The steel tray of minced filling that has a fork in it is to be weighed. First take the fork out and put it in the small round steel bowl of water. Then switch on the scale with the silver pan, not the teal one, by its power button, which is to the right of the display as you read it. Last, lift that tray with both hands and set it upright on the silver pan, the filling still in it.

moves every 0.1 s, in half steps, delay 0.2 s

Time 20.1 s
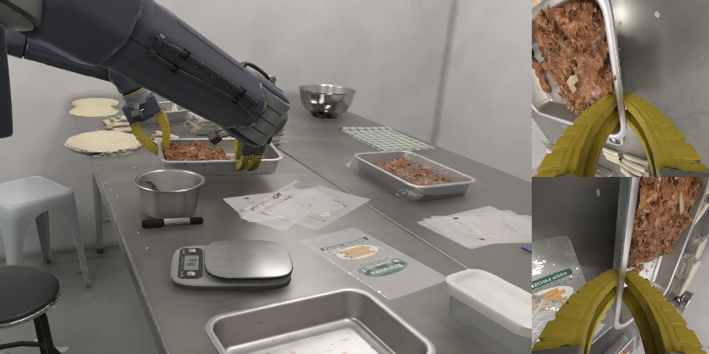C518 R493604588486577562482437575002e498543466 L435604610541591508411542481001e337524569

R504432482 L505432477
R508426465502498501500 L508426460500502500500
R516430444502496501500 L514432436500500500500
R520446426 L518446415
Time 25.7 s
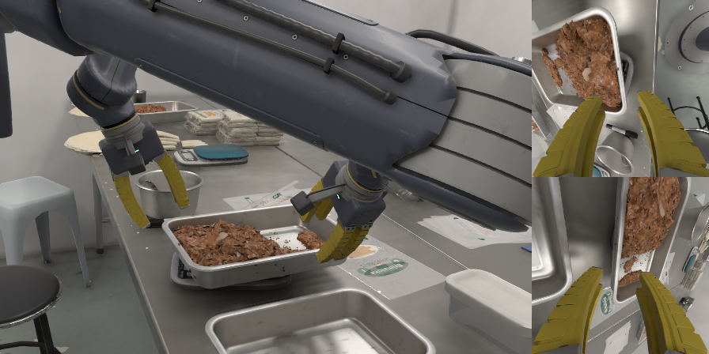C518 R530591457475582552465442574063e541522342 L461589472534593515415538463062e447469519

R505466492490498496500 L495464497496500507500
R502484497494498499500 L497484498498500503500
hold
L500500500
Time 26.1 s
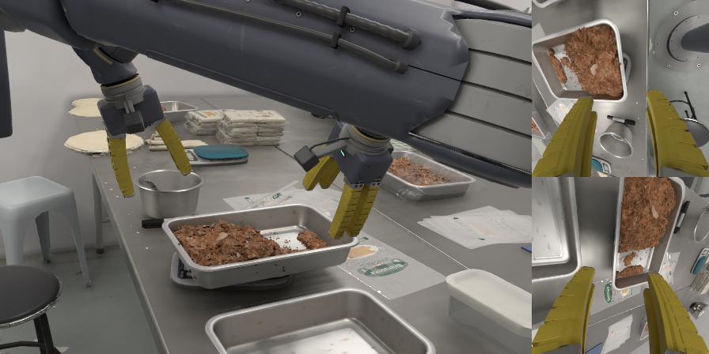C518 R532579454480588543462452579080e543516343 L459577471528595512413531462080e439461526

hold
hold
hold
hold
hold
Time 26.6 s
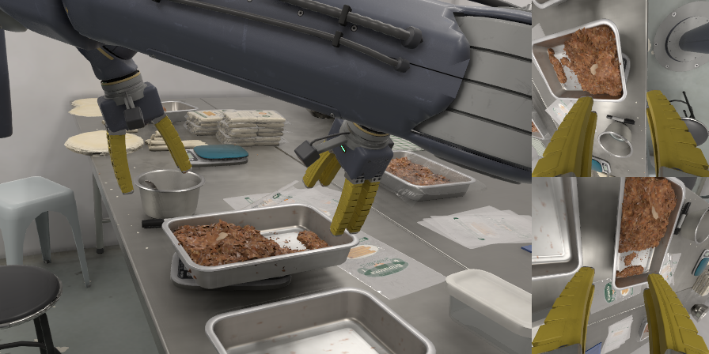C518 R532578454480588542462453580080e543515344 L459576471528595512412530462080e439460527

hold
hold
hold
hold
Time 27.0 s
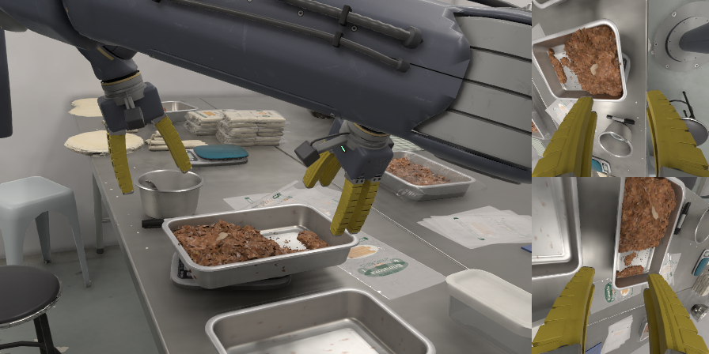C518 R532578454480588542462453580080e543515344 L459576471528595512412530462080e439460527

hold
hold
hold
hold
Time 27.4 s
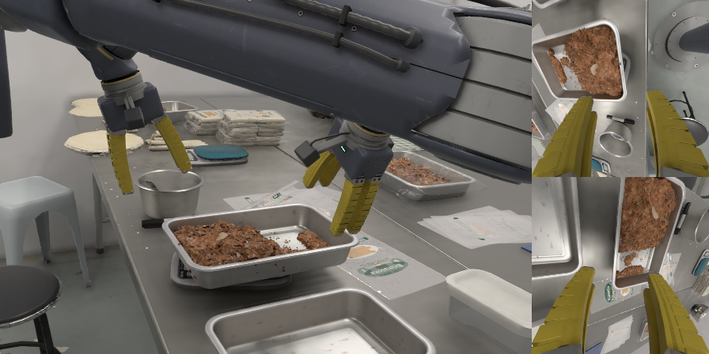C518 R532578454480588542462453580080e543515344 L459576471528595512412530462080e439460527

hold
hold
hold
hold
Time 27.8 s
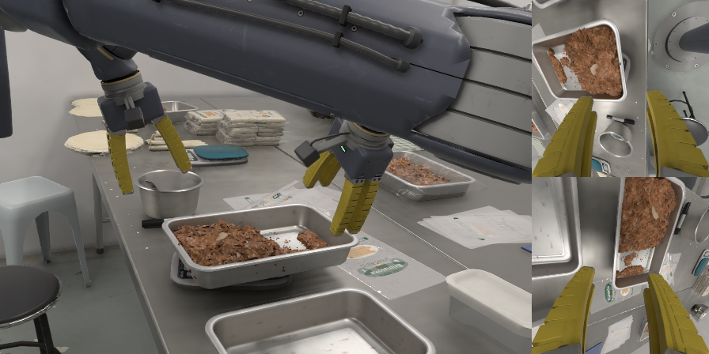C518 R532578454480588542462453580080e543515344 L459576471528595512412530462080e439460527

done
